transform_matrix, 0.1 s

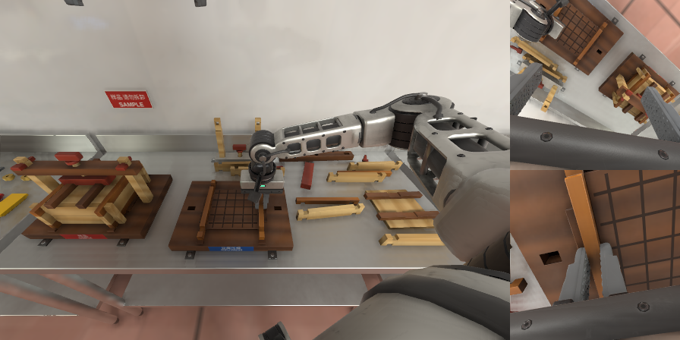R 408 -193 51, 0 0 -100, 42 91 0, 13. L 402 -38 504, 0 0 -100, 0 100 0, 110. Base. Head -25 42. Camera 116 -35 488, 67 -32 -67, -42 -91 0
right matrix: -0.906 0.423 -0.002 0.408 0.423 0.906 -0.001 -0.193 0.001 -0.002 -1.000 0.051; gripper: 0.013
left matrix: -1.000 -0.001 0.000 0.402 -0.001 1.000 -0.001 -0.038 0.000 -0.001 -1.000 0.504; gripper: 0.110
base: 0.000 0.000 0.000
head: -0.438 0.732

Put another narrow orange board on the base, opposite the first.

right matrix: -0.906 0.423 -0.003 0.408 0.423 0.906 -0.001 -0.193 0.002 -0.002 -1.000 0.050; gripper: 0.028
